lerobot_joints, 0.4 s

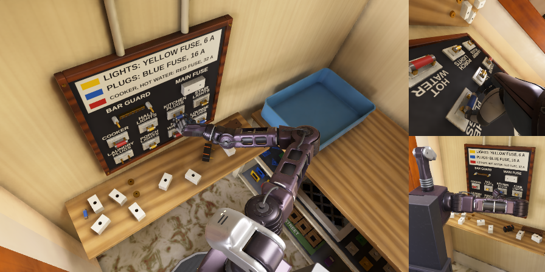R joints 67 88 -91 118 -74 -23 63, 519 -321 1083, 96 -27 0, 27 96 -1, 21, tips 13 16 104, 13 62 105, 6 38 52, -9 36 47, -18 35 43. Torso joints 700. Base. Camera 95 136 1906, 31 -46 -83, -76 -65 8
{"j1.pos": 67.4, "j2.pos": 88.3, "j3.pos": -91.2, "j4.pos": 118.0, "j5.pos": -73.9, "j6.pos": -22.6, "j7.pos": 63.0, "grip.pos": 26, "thumb_x.pos": 12.9, "thumb_y.pos": 16.0, "thumb_z.pos": 104.2, "index_x.pos": 12.7, "index_y.pos": 61.6, "index_z.pos": 105.1, "middle_x.pos": 5.7, "middle_y.pos": 38.1, "middle_z.pos": 52.3, "ring_x.pos": -8.8, "ring_y.pos": 35.5, "ring_z.pos": 47.2, "little_x.pos": -18.4, "little_y.pos": 35.2, "little_z.pos": 42.8, "t1.pos": 700.3, "forward.pos": 0.0, "left.pos": 0.0, "turn_left.pos": 0.0}

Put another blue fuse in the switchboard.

{"j1.pos": 67.6, "j2.pos": 86.5, "j3.pos": -90.5, "j4.pos": 115.0, "j5.pos": -75.8, "j6.pos": -21.6, "j7.pos": 65.5, "grip.pos": 8, "thumb_x.pos": 16.8, "thumb_y.pos": 54.5, "thumb_z.pos": 87.4, "index_x.pos": 19.0, "index_y.pos": 22.8, "index_z.pos": 86.6, "middle_x.pos": 5.7, "middle_y.pos": 38.1, "middle_z.pos": 52.3, "ring_x.pos": -9.0, "ring_y.pos": 35.7, "ring_z.pos": 47.2, "little_x.pos": -18.0, "little_y.pos": 35.2, "little_z.pos": 42.6, "t1.pos": 700.3, "forward.pos": 0.0, "left.pos": 0.0, "turn_left.pos": 0.0}
